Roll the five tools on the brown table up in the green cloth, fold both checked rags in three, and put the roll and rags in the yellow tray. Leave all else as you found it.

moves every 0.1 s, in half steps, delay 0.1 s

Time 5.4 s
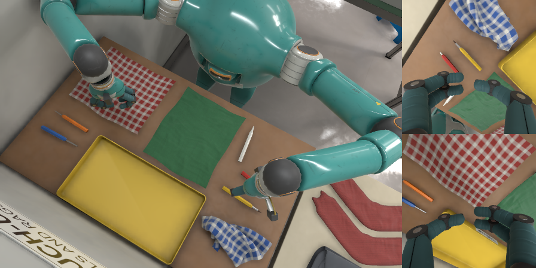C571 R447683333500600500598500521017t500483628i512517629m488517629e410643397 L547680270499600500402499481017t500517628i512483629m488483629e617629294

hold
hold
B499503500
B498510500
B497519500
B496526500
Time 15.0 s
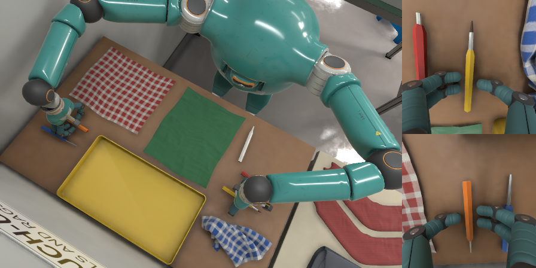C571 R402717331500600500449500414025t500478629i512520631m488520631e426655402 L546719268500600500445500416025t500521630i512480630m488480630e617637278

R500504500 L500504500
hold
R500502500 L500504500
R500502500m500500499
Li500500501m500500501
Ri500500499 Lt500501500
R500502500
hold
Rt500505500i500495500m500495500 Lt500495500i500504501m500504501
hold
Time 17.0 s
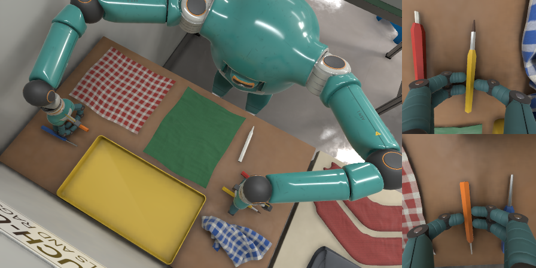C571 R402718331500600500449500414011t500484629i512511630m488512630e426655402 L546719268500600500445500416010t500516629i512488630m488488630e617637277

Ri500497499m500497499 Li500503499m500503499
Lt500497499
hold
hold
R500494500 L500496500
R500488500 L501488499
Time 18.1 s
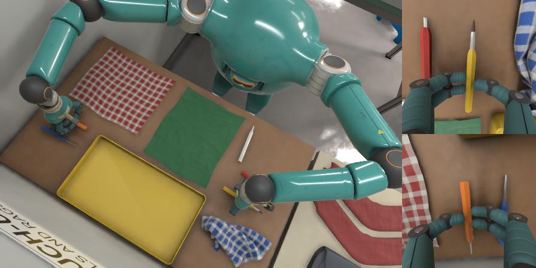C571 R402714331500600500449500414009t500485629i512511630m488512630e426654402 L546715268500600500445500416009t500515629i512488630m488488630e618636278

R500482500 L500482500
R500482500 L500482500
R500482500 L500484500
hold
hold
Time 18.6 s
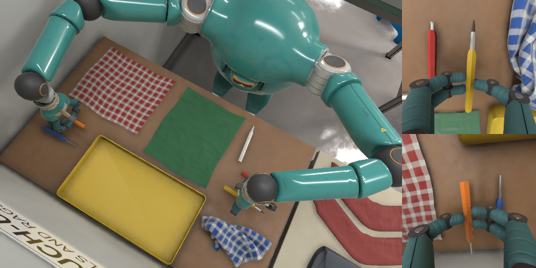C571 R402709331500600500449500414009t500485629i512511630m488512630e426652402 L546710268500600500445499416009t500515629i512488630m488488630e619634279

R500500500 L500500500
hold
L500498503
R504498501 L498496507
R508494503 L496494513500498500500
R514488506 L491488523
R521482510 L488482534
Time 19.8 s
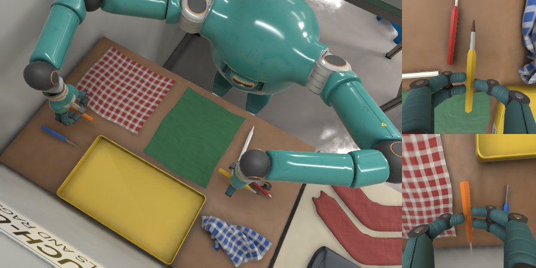C571 R412701335500600500449500414009t500485629i512511630m488512630e426649408 L540703283500600500447500415009t500515629i512488630m488488630e614629281

R558484511 L466502583500498500500e449484508
R561492505500498500500 L465506582500498500500e445486509
R562498501 L465508582501498501500e440486513
R565500498 L464510583501496501500
R565502498 L465508582
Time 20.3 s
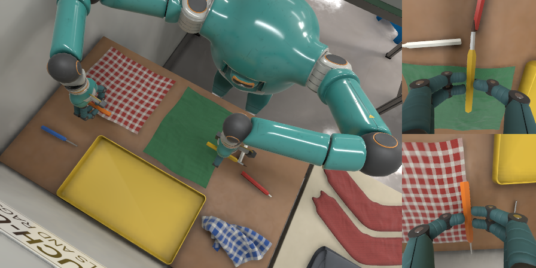C571 R428697337500600500450500413009t500485629i512511630m488512630e427646412 L531703305500600500448500414009t500515629i512488630m488488630e600624283

R566502499 L465508584500498500500
R565502501 L465508584
R564502499 L466510580500498500500
R564502499500498500500e503490483 L467514575
R559502498e502492482 L475528558501498501500e446500528
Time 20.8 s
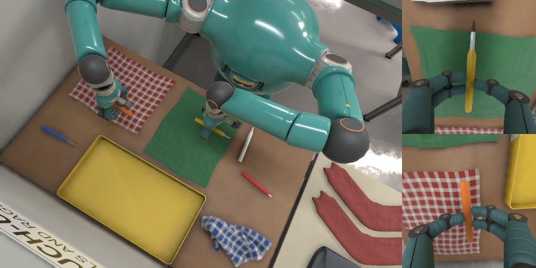C571 R446698337500600500450500413009t500485629i512511630m488512630e427646410 L521705327500600499450500413009t500515629i512488630m488488630e581621290

R555500499 L485542537
R544502499 L494546514
R535502499 L497544503
R524500499 L499532499
R514498500 L500518500
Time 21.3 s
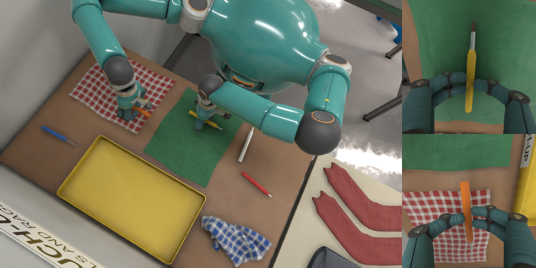C571 R459698337500600500451500413009t500485629i512511630m488512630e427645405 L518715336500600500451500413009t500515629i512488630m488488630e570624294

R506500500 L500508500
hold
hold
R500500500 L500500500
hold
Lt500499500i500501500m500501500
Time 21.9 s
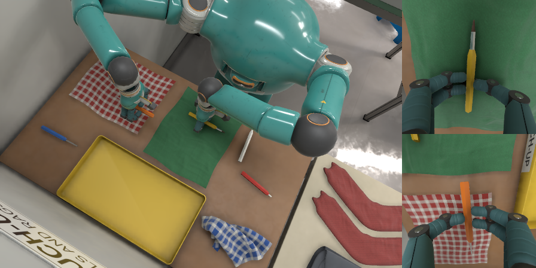C571 R461698337500600500451500413009t500485629i512511630m488512630e427645404 L517718336500600500451500413009t500515629i512488630m488488630e569625293

Lt500501500i500499500m500499500
Lt500502500i500498500m500498500
Lt500504500i500496500m500496500
Lt500505500i500495500m500495500
Li500494500m500494500
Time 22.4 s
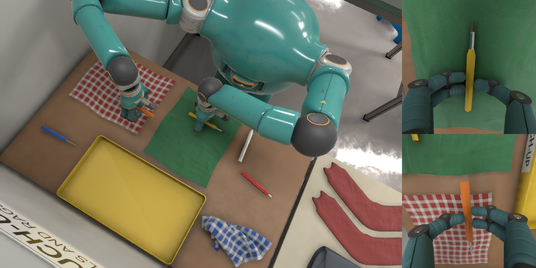C571 R461698337500600500451500413009t500485629i512511630m488512630e427645404 L517718336500600500451500413015t500518630i512486630m488486630e569625293

Lm500495500
Li500497500
hold
hold
L500502500
hold
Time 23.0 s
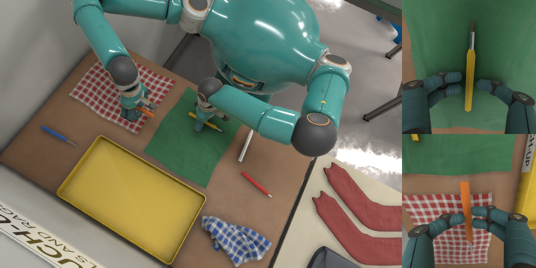C571 R461698337500600500451500413009t500485629i512511630m488512630e427645404 L517718336500600500451500413024t500521630i512480630m488480630e569625293

hold
L500502500
hold
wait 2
R504500499 L500494500
R510500499 L501484501
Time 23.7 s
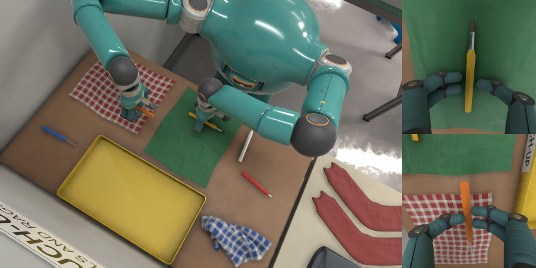C571 R461698337500600500451500413009t500485629i512511630m488512630e427645404 L517718336500600500451500413024t500521630i512480630m488480630e569626293

R518502499 L503472500
R525502497 L503460497
R535502496 L506452492
R545504495 L513450485
R552506494 L529464466501504499500
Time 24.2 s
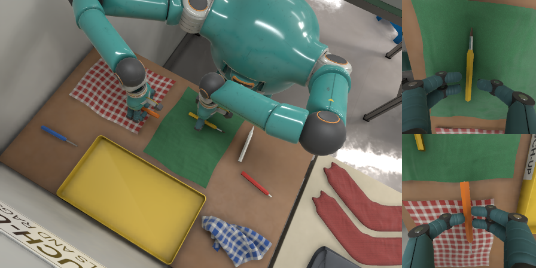C571 R467699337500600500451500413009t500485629i512511630m488512630e428645400 L518710335500600500451500413024t500521630i512480630m488480630e573622293

R557506495 L543482447501506499500
R558504494 L552494436500506500500e575500471
R558504494e512496455 L555498430499506499500
R558504494e513490456 L555498430499508499500
R558506494e515492455 L556500431500508500500
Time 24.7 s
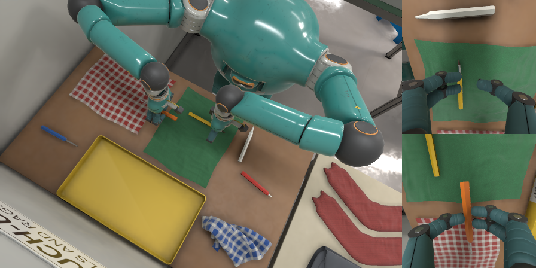C571 R482700335500600500451500413009t500485629i512511630m488512630e430645389 L530704321500600500447500415024t500521630i512480630m488480630e591621287

R558506494e518502449 L556500431500506500500
R555506494e520502449 L555500430499506499500
R555506494499498499500 L555502430499508499500
R555508494 L555500430500508500500
R554514492 L555500430500506500500
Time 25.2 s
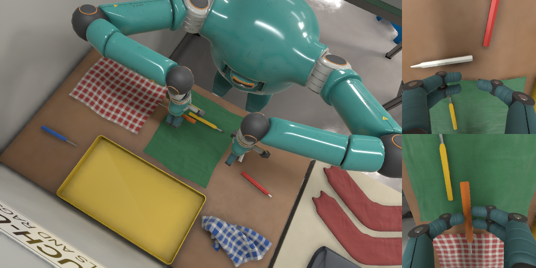C571 R498702333500600500451500413009t500485629i512511630m488512630e436645376 L545705303500600500441500419024t500521630i512480630m488480630e614626282

R550520491 L555500430499506499500
R543526489 L547508437499506499500
R537528489 L539516442500506500500e542514506
R530526490 L526522455500504500500
R524520493 L517524466
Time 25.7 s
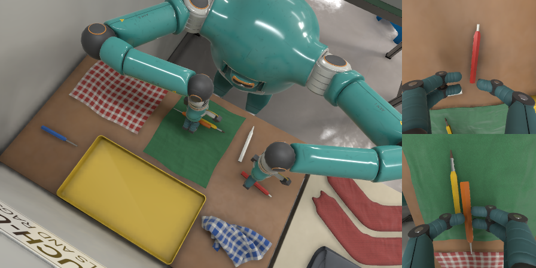C571 R511707331500600500452500412009t500485629i512511630m488512630e443647363 L559706285500600500437500423024t500521630i512480630m488480630e632632283

R516514496 L510522479499502499500
R509508497 L504512487
L503506494
L501502499
hold
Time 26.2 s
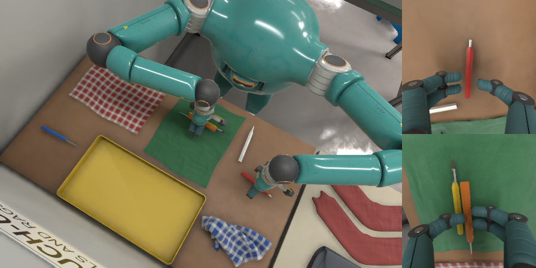C571 R514711330500600500452500413009t500485629i512511630m488512630e445649359 L561711279500600500435500424024t500521630i512480630m488480630e634634283

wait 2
R500502500 L500502500
R499502499500502500500 L500506500
R500504497 L500512500
R499508496500502500500 L500516500
R497510497501502501500 L500520500
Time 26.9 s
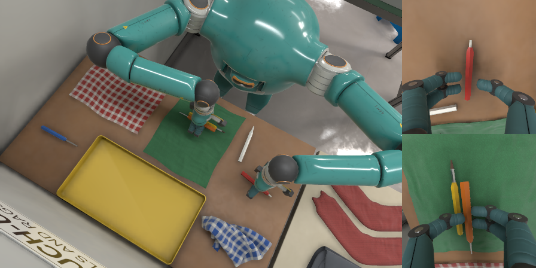C571 R514711330500600500451500413009t500485629i512511630m488512630e445649359 L561712279500600500435500424024t500521630i512480630m488480630e634634283

R497510497i500496498 L500522500
R499510496500502500500 L500520500501500501500
R499508496500504500500 L499518501
L500512500
R499502499 L500508500
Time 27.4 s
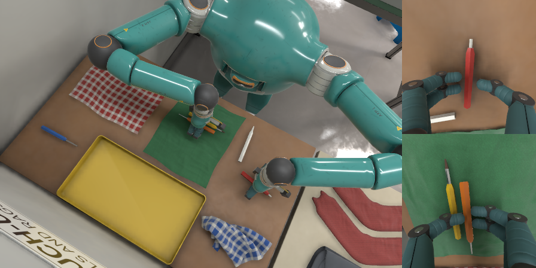C571 R514714329500600500449500414009t500485629i512511630m488512630e445651358 L561717279500600500435500424024t500521630i512480630m488480630e633636282

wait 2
R500500500 L500500500
hold
Rt500503499i500497499m500498500
Rt500501500i500499500m500499500
Rt500499500i500501500m500501500
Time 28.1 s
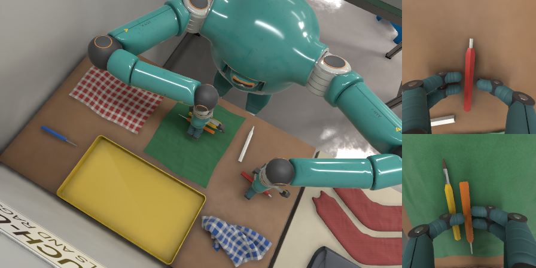C571 R514714329500600500449500414009t500485629i512511630m488512630e445651358 L561719279500600500435500424024t500521630i512480630m488480630e633637281

Rt500498500i500502500m500502500
Rt500496499i500504499m500504499
Rt500495500i500507500m500506500
Ri500507500m500506500
hold
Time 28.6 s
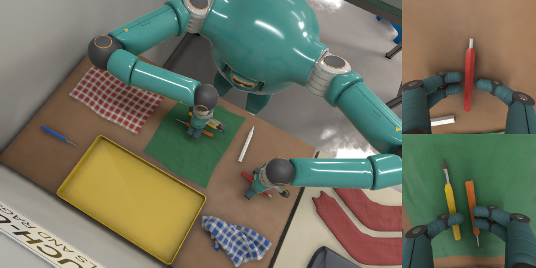C571 R514714329500600500449500414017t500481629i512514630m488515630e445651358 L561719279500600500435500424024t500521630i512480630m488480630e633637281

Rt500499500
hold
Ri500501500
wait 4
L500502500
hold
L500504500
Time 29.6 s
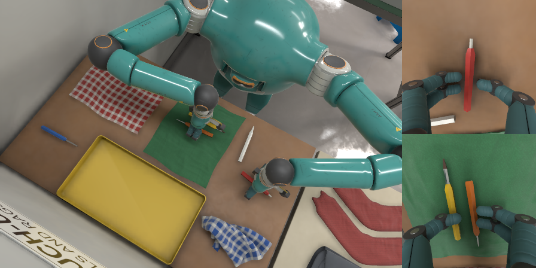C571 R514714329500600500449500414024t500479629i512520630m488519630e445651358 L561719279500600500435500424024t500521630i512480630m488480630e633637281

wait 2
Lt500495500i500504500m500504500
Lt500494500
Li500504500m500504500
Li500504501m500504501
Lt500498501i500504501m500504501
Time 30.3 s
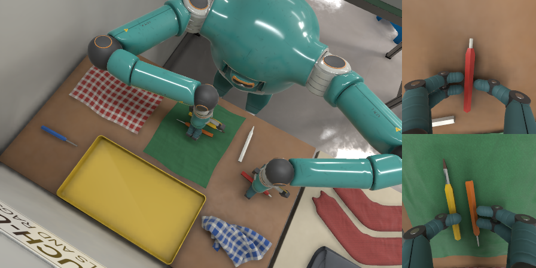C571 R514714329500600500449500414024t500479629i512520630m488519630e445651358 L561719279500600500435500424015t500516629i512484630m488484630e633637281

Li500504501m500504501
Lt500501500i500500501m500500501
Lt500500498i500501499m500501499
Lt500498497i500502498m500502498
L500502500t500497498
Lt500496499i500503499m500503499
Lm500502500
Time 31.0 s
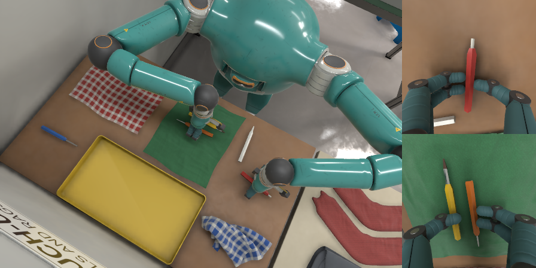C571 R514714329500600500449500414024t500479629i512520630m488519630e445651358 L561719280500600501435500424011t500515628i512487630m488487630e633637281

L499502499
hold
L500502500m500503499
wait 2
R500490500 L500494500
R500480500 L500486500
R500476500 L500480500
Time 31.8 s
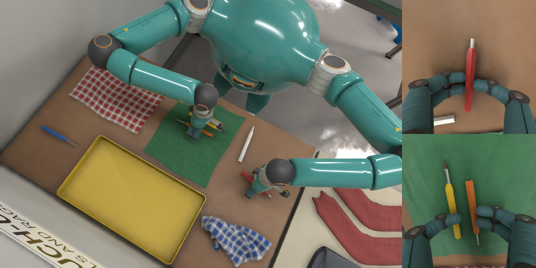C571 R514713329500600500449500414024t500479629i512520630m488519630e445651359 L561718280500600501435500424011t500515629i512487630m488487630e633637281

R500478500 L500480500
R500486500 L500488500
hold
hold
hold
R494496500 L500496500
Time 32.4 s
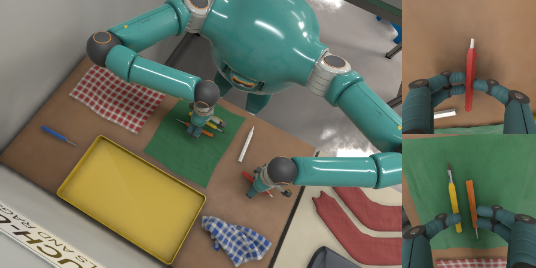C571 R514709329500600500448500414024t500479629i512520630m488519630e445648359 L561715279500600500435500424010t500515629i512487630m488487630e634636282

R489490500 L499490501
R480480500500498500500 L497482503
R472472500 L497476506
R459462501499498499500 L494468508499498499500
R446458499499496499500e474474551 L491462511
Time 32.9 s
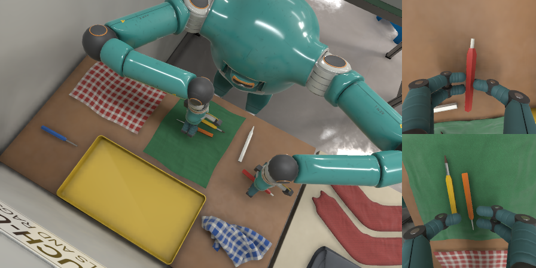C571 R508704328500600500449500414024t500479629i512520630m488519630e443647363 L561710280500600500436500424010t500515629i512487630m488487630e634635282

R432464496e472480555 L487462515500498500500
R424476493501498501500 L483470522500498500500
R414488492 L476480529500496500500
R410496490 L470490535500496500500
R411498489 L468496539500496500500
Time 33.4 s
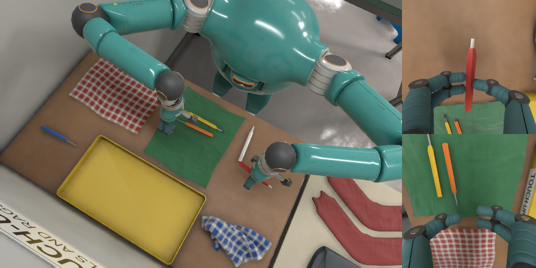C571 R488697327500600500451500413024t500479629i512520630m488519630e435644377 L556703286500600500438500422010t500515629i512487630m488487630e630631283

R411498489 L466500542500496500500e459482498
R411500489 L466502542500496500500
R410500490 L466502542500496500500
R411498489500498500500 L466502542501496501500
R410498488 L466502542501496501500
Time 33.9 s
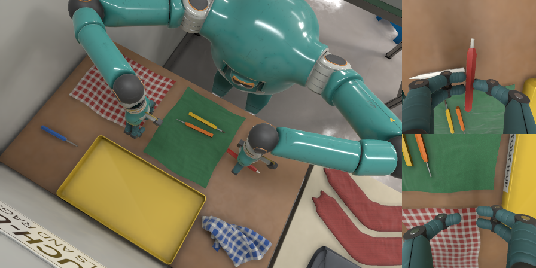C571 R464697324500600500451500413024t500479629i512520630m488519630e430646389 L546703297500600499441500419010t500515629i512487630m488487630e619627282

R410498488e495498521 L466502542500496500500
R411500489 L466500542500496500500
R411498489 L466500542500494500500
R411500489 L467502541e449486511
R410498488 L467502541501496501500
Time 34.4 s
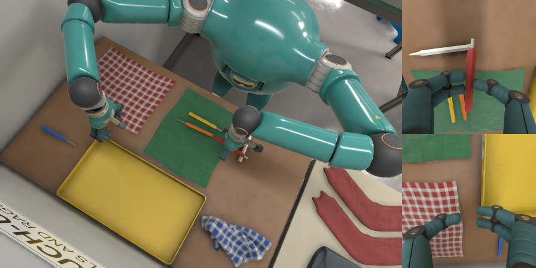C571 R439696321501600500452500412024t500479629i512520630m488519630e428647394 L537703309500600499444500417010t500515629i512487630m488487630e605625282

R411500489 L466502542501496501500
R411502492499498501500 L466502542500496500500
R411506495 L466502542500496500500
R412512499 L466504542500496500500
R412518502e503508483 L466508539501496501500
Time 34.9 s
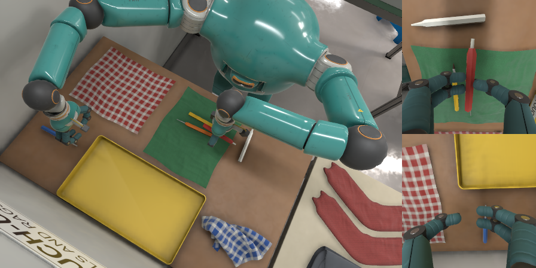C571 R414697318500600500453500412024t500479629i512520630m488519630e429649392 L528704320500600500448500415010t500515629i512487630m488487630e591622286

R412520505500498500500e505508476 L468514536501496501500
R415520505e507508470 L471520534500496500500
R428526503 L473524529
R443532502 L474528525500498500500
R467538501 L479524521
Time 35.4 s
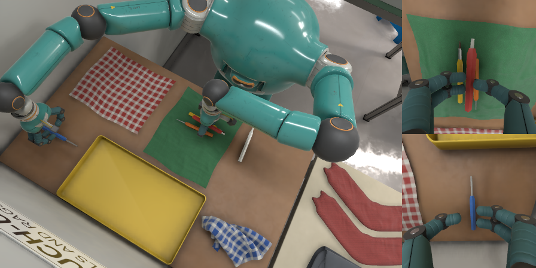C571 R393703320501600500453500411024t500479629i512520630m488519630e430652384 L519708329500600500450500413010t500515629i512487630m488487630e578623290

R486540500 L486518517
R497532500 L490512510
R500520500 L494508506
L497502503
L499500501
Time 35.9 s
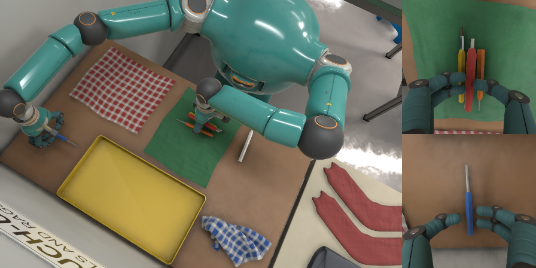C571 R390711320500600500454500411024t500479629i512520630m488519630e430657382 L516712333500600500451500413010t500515629i512487630m488487630e572625292

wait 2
R500502500
R500506500 L500502500
R500510500 L500504500
R500514500 L500508500500498500500
R500518500499498499500 L501508501
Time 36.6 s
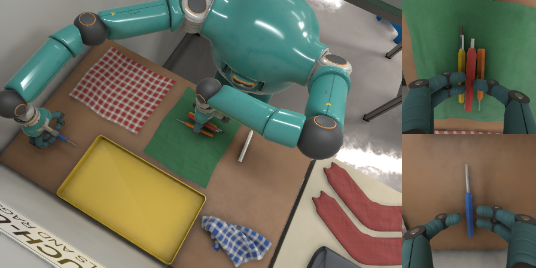C571 R390712320500600500453500411024t500479629i512520630m488519630e430657383 L516713333500600500451500413010t500515629i512487630m488487630e572625292

R500520500 L501508501
R499518501 L500508500
R500516500 L500508500
R499510499 L500506500e499494504
R499506499 Le499494504
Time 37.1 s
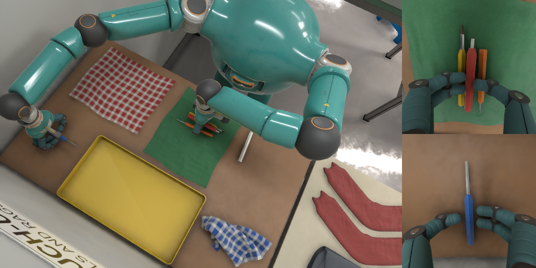C571 R389717320501600500454500411024t500479629i512520630m488519630e430659383 L516715333500600500451500413010t500515629i512487630m488487630e571626292

R500504500
L500500500
hold
hold
Lt500498499i500501500m500501500
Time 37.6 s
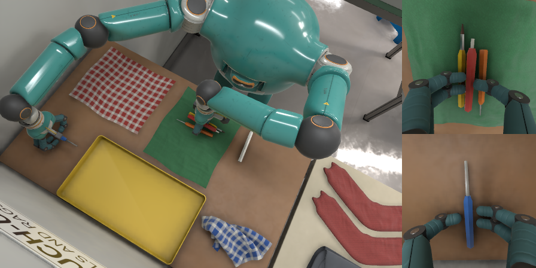C571 R389718320500600500454500411024t500479629i512520630m488519630e430660383 L516715333500600500451500413010t500515629i512487630m488487630e571626292

Lt500501500i500501500m500501500
Lt500502500i500498500m500498500
Lt500503500i500497500m500497500
Lt500504500i500495500m500495500
hold
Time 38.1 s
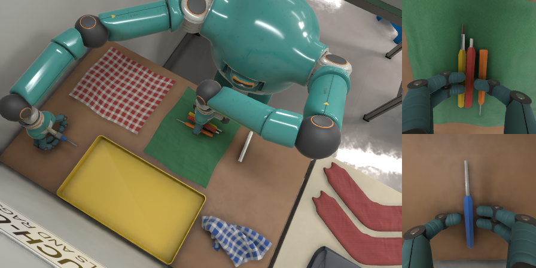C571 R389718320500600500454500411024t500479629i512520630m488519630e430660383 L516715333500600500451500413015t500517629i512485630m488485630e571626292

Li500497500m500497500
hold
hold
hold
hold
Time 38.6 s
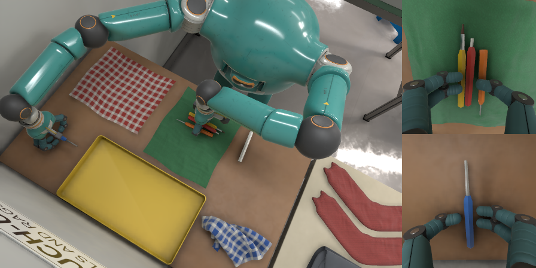C571 R389718320500600499454500411024t500479629i512520630m488519630e430660383 L516715333500600500451500413021t500520629i512482630m488482630e571626292

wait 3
R500502500
hold
R500504500
hold
Rm500501501
hold
Lm500499500
Li500499500
Rt500505500i500495500m500496500
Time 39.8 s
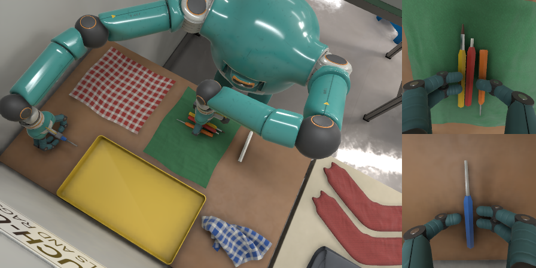C571 R389718320500600499454500411024t500479629i512520630m488519630e430660383 L516715333500600500451500413021t500520629i512482630m488482630e571626292

R500502500
hold
Rt500503501i500496501m500496501
Ri500496501m500496501
Rt500503500i500495500m500496500
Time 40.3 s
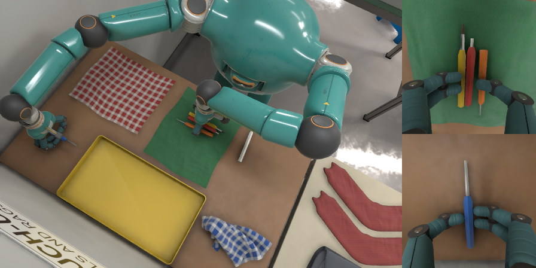C571 R390718320500600499454500411014t500484629i512515631m488515630e430660383 L516715333500600500451500413022t500520629i512481630m488481630e571626292

R499504501t500499500i500499500m500499500
Rt500501499i500499499m500499499
Rt500503497i500498498m500498498
R500502500t500503498m500498499
Rt500504498i500497499m500497499
R500502500t500503499
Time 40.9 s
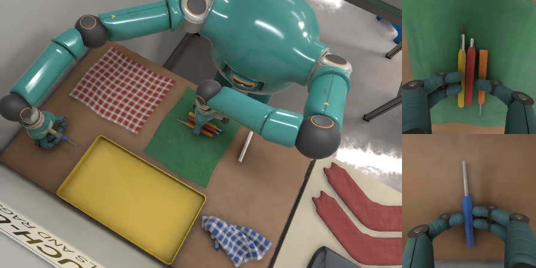C571 R389718320500600499454500411011t500485629i512513630m488513630e430660383 L516715333500600500451500413022t500520629i512481630m488481630e571626292

hold
hold
R500496500 L500492500
R500488500 L500486500
R500482500 L500482500
